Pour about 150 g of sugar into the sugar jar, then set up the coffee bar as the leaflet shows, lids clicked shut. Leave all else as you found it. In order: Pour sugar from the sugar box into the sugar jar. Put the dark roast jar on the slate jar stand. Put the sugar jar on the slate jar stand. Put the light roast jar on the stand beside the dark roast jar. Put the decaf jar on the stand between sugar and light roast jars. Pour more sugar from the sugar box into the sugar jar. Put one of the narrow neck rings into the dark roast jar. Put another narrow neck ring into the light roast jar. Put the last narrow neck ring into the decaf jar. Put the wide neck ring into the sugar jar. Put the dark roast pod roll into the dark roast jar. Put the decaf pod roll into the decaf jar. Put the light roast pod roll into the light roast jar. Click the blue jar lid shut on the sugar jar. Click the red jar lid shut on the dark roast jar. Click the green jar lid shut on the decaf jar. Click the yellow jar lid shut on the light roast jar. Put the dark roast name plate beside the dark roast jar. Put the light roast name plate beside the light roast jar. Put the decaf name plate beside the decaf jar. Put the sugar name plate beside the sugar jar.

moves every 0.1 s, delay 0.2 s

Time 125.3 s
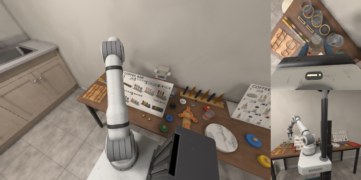C547 R460638459489597523590500543050e477555358 E434547

R516531524
R512526513501501500500
R507520506
R502511502
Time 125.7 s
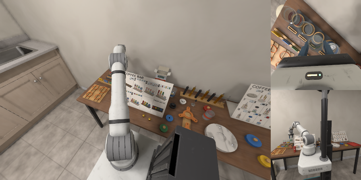C547 R466650474490597524593500537050e479574369 E434547

hold
hold
hold
hold
